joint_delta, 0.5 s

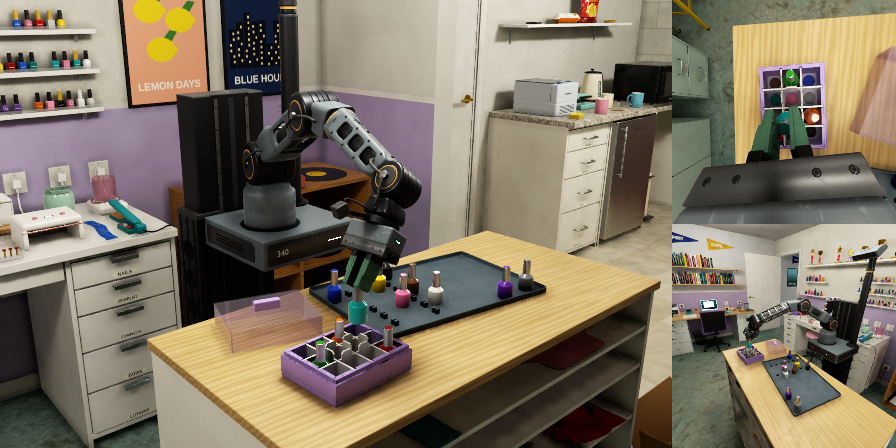R joints 12 53 58 -38 61 -94, 660 -234 177, 8 -57 -82, -99 -14 0, 15. Torso joints 577. Base. Camera 1461 -971 622, -72 62 -30, 65 76 0

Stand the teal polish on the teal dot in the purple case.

R552537471553328236485 B500500500
